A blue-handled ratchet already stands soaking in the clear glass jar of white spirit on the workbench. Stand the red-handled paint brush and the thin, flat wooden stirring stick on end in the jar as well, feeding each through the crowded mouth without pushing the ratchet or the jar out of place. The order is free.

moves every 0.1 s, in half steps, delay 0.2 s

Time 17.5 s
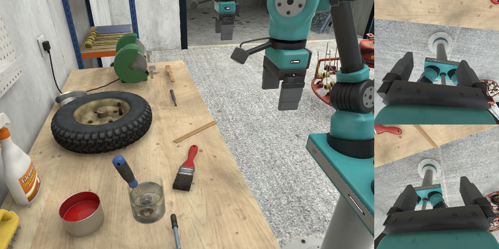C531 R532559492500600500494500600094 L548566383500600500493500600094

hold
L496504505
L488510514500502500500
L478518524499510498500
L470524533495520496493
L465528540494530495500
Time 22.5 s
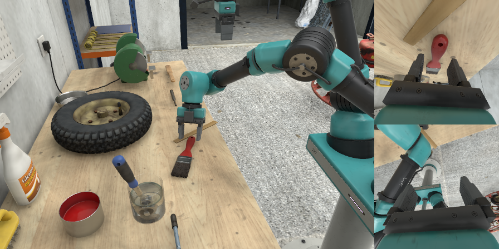C531 R532559492500600500494500600094 L499639450490591460597500476053

L499502498
L498506497
L498510494
L498510491500498500500
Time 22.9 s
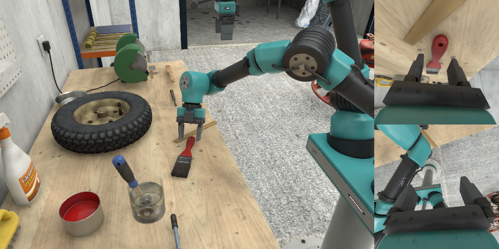C531 R532559492500600500494500600094 L499639450490591461597500476053

L498508491
L498508494
L498510494
L500510493
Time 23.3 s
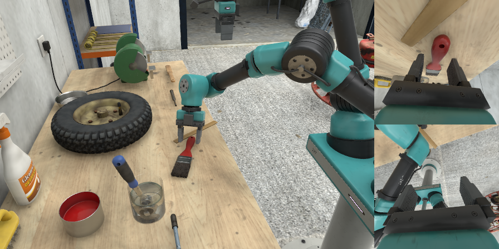C531 R532559492500600500494500600094 L498641449490591461597500477053

L500508493500498500500
L499508496
L499510498
L500512500
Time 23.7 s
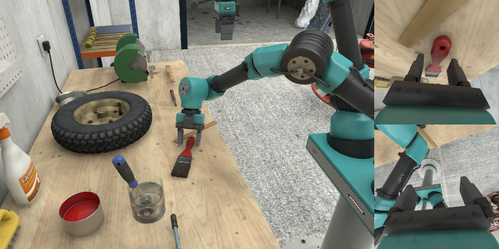C531 R532559492500600500494500600094 L498643447491591460597500478053

L500512500
L500510500
L500500500
hold
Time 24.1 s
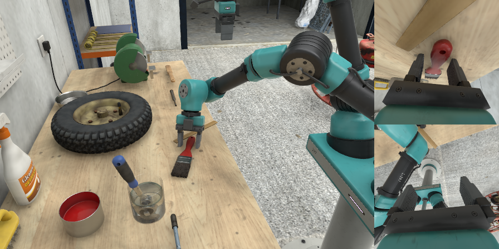C531 R532559492500600500494500600094 L498645447491591460597500478053

hold
hold
hold
hold
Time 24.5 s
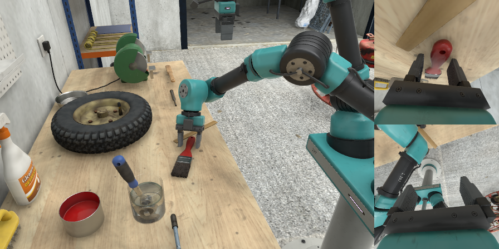C531 R532559492500600500494500600094 L498645447491591460597500478053

L500500500500500500460
L500500500499500498460
L500500500499500498460
L500500500500500500460
